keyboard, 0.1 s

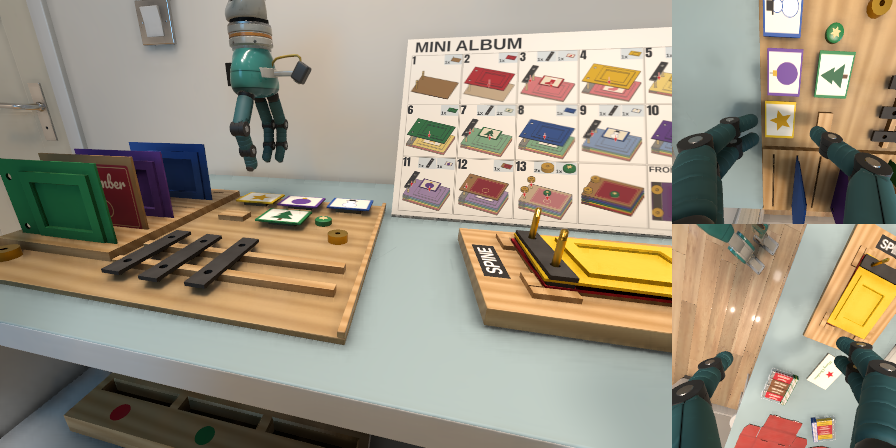R 327 -10 85, 0 100 0, -19 0 98, 114, tips 0 -66 145, 12 65 147, -12 65 147. L -116 72 491, 2 100 1, -25 1 -97, 56, tips 0 38 145, 12 -36 146, -12 -36 147. Base. Head 30 21. Camera 1020, 0 36 93, 100 0 0

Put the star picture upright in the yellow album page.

L> f1 x1
